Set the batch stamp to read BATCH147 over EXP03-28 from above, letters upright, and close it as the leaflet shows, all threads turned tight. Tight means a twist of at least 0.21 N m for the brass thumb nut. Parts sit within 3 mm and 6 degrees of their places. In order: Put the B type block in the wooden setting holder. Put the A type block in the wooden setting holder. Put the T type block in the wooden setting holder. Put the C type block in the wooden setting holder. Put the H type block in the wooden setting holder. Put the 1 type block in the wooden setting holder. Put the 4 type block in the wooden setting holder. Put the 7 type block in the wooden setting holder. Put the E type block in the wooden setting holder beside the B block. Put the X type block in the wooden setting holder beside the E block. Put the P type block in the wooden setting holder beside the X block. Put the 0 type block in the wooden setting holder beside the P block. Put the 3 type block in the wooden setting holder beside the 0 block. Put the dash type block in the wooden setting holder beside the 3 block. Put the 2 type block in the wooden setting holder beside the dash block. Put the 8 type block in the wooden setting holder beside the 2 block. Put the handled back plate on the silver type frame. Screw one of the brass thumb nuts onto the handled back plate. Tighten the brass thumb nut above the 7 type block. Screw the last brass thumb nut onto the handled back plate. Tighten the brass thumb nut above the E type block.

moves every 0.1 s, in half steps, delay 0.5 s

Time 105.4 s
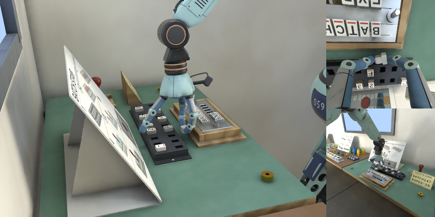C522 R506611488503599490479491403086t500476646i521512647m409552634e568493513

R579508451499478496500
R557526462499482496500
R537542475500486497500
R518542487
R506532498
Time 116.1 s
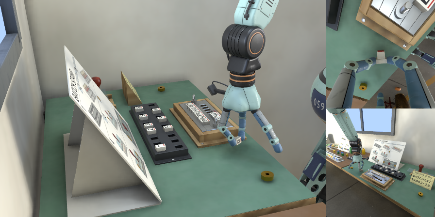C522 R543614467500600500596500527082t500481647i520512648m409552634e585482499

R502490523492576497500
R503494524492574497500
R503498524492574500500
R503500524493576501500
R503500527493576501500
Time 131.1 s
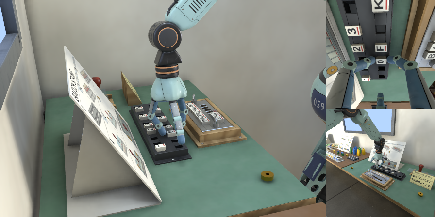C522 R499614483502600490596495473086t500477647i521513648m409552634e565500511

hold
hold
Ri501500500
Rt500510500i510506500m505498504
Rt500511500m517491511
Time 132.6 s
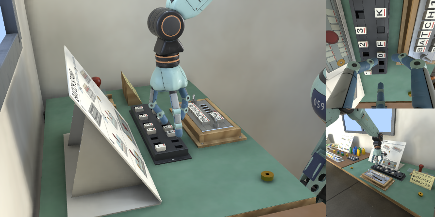C522 R499605483500600500596499473069t500484647i532519647m436537649e568496509

Rm518490497
R500498500501502501500m505497499
R500496500501516501500m505497499
R501494501500528500500m505497499
R501496501500534500500m505497499
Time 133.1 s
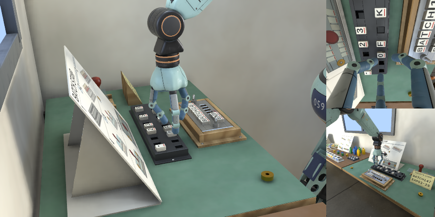C522 R499605483500600500596499473046t500484647i532519647m465520653e568496509

R501496501500538500500m505497499
R501498501500538500500m503498499
R501498501500540500500
R501498501500540500500m502499499
R501498501500538500500
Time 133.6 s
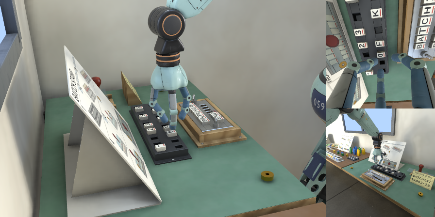C522 R499604483500600500593500462037t500484647i532519647m478513651e568495509

R501498501500538500500
R503498500499538499500m501499499
R504498502499538499500
R503500503500538500500m501499499
R503500503500538500500m501499499
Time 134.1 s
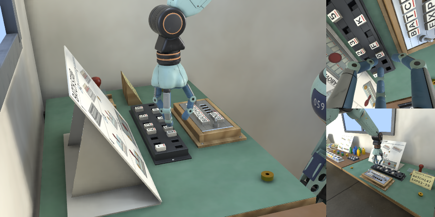C522 R500604483500600500572500431033t500484647i532519647m483510650e569494509

R503500500500536500500
R501500501500536500500m501500499
R501500501500538500500m501500499
R503500503500540500500m501500499
R504500502500538500500
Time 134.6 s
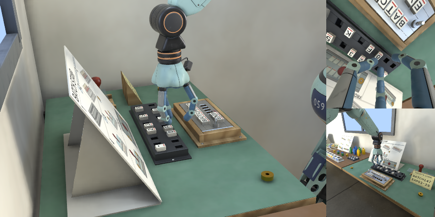C522 R501603484500600500539500408031t500484647i532519647m485509648e569493509

R503502500500538500500
R501502501500538500500
R501502501500538500500
R501502501500538500500
R503502500500538500500
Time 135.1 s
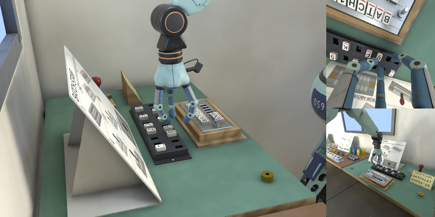C522 R501603484500600500507500400030t500484647i532519647m486508647e570493510

R501504501500538500500
R501502501500538500500
R501502501499538499500
R501502501499538499500
R501504501500538500500
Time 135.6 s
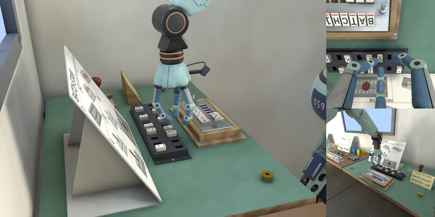C522 R502604485500600500471500404030t500484647i532519647m486508647e570493510

R500504500500538500500
R501504499500538500500
R501504501500538500500
R501502501500538500500
R500502500500538500500
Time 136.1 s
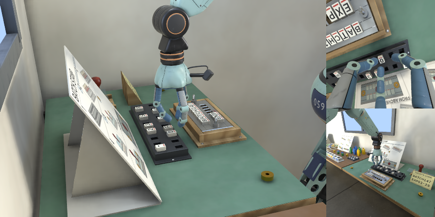C522 R502605485500600500435500424030t500484647i532519647m486508647e570493510

R500502500500538500500
R500504500500538500500
R500504500500538500500
R500504500500538500500
R500502500500538500500
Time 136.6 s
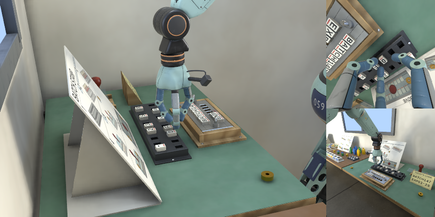C522 R503605485500600500414500449030t500484647i532519647m486508647e569493510

R500502500500536500500
R500502500500538500500
R500504500500538500500
R501504501500538500500
R501502501500538500500
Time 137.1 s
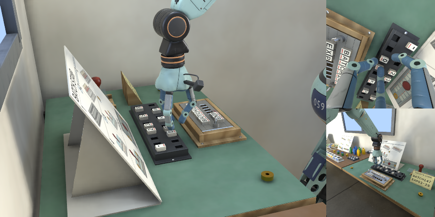C522 R503606485500600500401500484030t500484647i532519647m486508647e569493510

R500502500499538501500
R500504500500538500500
R500504500500538500500
R500504500500538500500
R500502500500534500500
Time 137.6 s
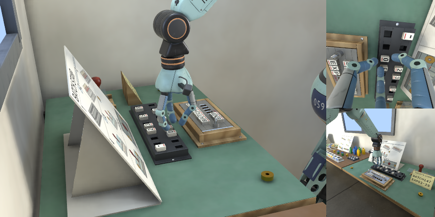C522 R503607485500600500402500520030t500484647i532519647m486508647e569494509

R500502500500522500500
hold
hold
hold
R500504500500512500500
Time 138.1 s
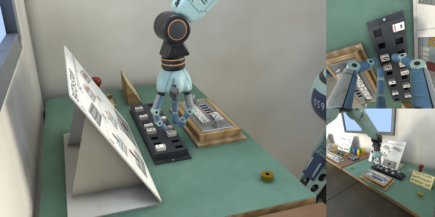C522 R503608485500600500416500554030t500484647i532519647m486508647e569494509

R500510500500522500500
R500520500500516500500
R500526500
R500520500
R500510500
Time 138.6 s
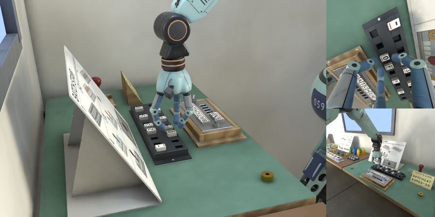C522 R503608485500600500422500562030t500484647i532519647m486508647e569494509

hold
hold
hold
Rt500503500i498499501m502499500
hold
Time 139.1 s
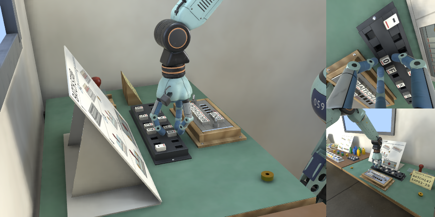C522 R503613485500600500429500570030t500484647i532519647m486508647e567497509

hold
Rt500503500i497498500m502499500
Rt500503500i497498500m502499500
Ri496498500m502499500
Ri496498500m502499500
Ri496497499
Rt500502499i496497499m502499500
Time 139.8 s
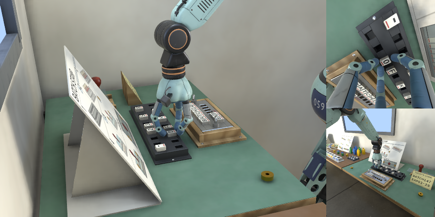C522 R503614485500600500429500570025t500487647i530518648m488507647e567497509

Rm503498500
Rt500503498m503498499
Rm504498498
Rm503499498
R500494500t500502500m503500499
R500484500
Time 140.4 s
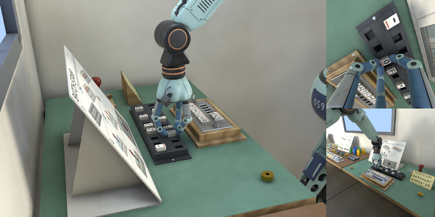C522 R503613485500600500429500570020t500490647i527516648m490506647e567497509

R500474500
R503468503
R513460512
R527456524
R546468542
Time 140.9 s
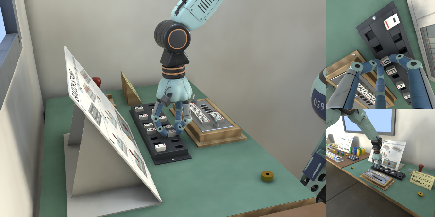C522 R503613485500600500429500570018t500490646i528516648m492504647e567497509

R565484558
R573496567
R574500568
R571500565
R566502559
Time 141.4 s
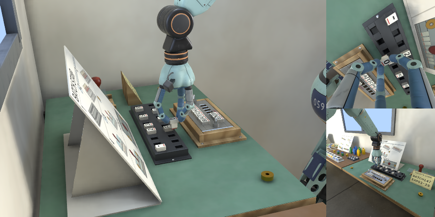C522 R506604488500600500429500570018t500491647i528516648m492504647e572489511

R551508548501502499500
R536510535
R517508517
hold
hold
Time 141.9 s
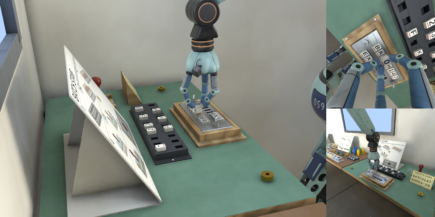C522 R525602505499600500429500570018t500491647i528516648m492505647e583475520

hold
R501512499499504499500
R502522496499508499500
R500524497500508500500
R499522499
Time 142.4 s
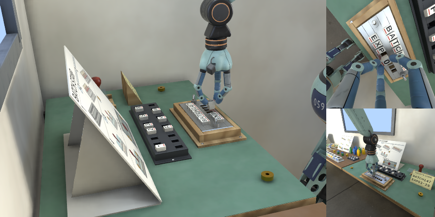C522 R533603513500600500429500571018t500491647i528516648m492505647e586472523

R500518500499500501500
R500516500
R500514500
R500510500
hold
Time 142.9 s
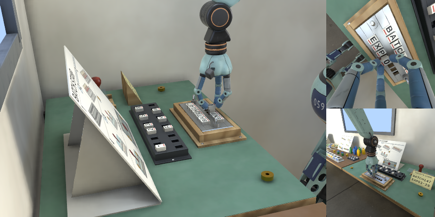C522 R533607513500600500432500574018t500491647i528516648m492505647e584474522

Rt500498500m499501500
Rm498501500
Rt500497500m498502500
Rt500498499i503502500m498502500
Rt500498499
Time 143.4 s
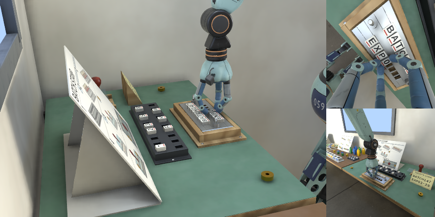C522 R534611513500600499432501574018t500491647i528516648m492505647e581476522

Rt500498499m498502500
Rt500497499i504502500
Rt500496500m499500500
Rt500497501i505502501
hold
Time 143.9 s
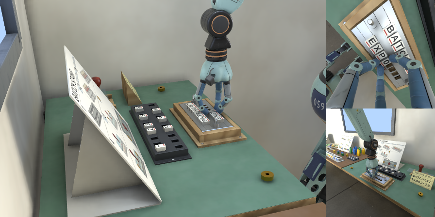C522 R533611513500600499432501574021t500489646i527516648m489506647e581476522

Rt500500501
Ri505502501
hold
hold
R499488499
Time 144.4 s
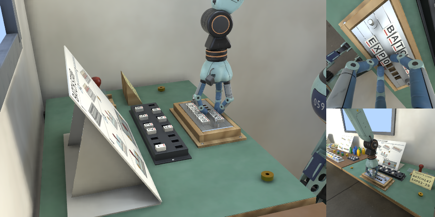C522 R534611513500600499432500574027t500485645i529517647m488507647e581476522

R496476498
R485468495i502501500
R468466491i500500499
R442476482501498499500i500500499m499501500
R419490476501496499500i500500499
R407498473i499500499
R402500472500498500500
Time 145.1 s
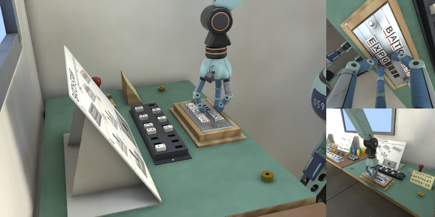C522 R533608512500600499432500574029t500484646i534519648m488507647e583475522

R402500472499496501500
R405500472
R411506472500498503500
R419516476501498501500
R446528484
